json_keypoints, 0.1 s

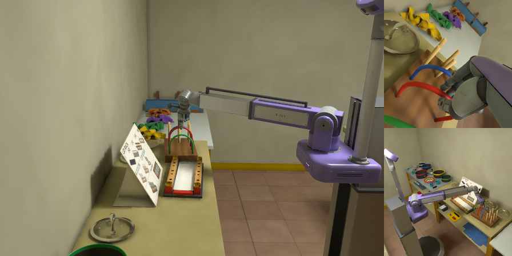R 729 -448 1032, 0 0 -100, 7 -100 0, 9, tips 15 36 122, 23 61 123, 6 59 124, -9 31 78, -18 32 71. Base. Camera 713 1623 1659, -2 -96 -29, -100 2 2
{"arm": {"points": [729.7, -447.8, 1152.2, 728.2, -433.2, 1032.2, 730.4, -462.4, 1032.2], "thumb": [15.1, 35.8, 122.4], "index": [23.3, 61.3, 122.5], "middle": [6.3, 58.9, 123.6], "ring": [-8.5, 31.1, 78.2], "little": [-18.5, 31.8, 70.6]}, "base": [0.0, 0.0, 0.000]}

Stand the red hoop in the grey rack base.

{"arm": {"points": [729.8, -447.9, 1151.8, 728.3, -433.1, 1031.9, 730.5, -462.5, 1031.8], "thumb": [15.1, 34.6, 122.1], "index": [23.3, 59.3, 121.5], "middle": [6.2, 59.1, 122.3], "ring": [-9.4, 31.4, 78.1], "little": [-18.1, 32.0, 71.2]}, "base": [-0.1, 0.0, 0.000]}
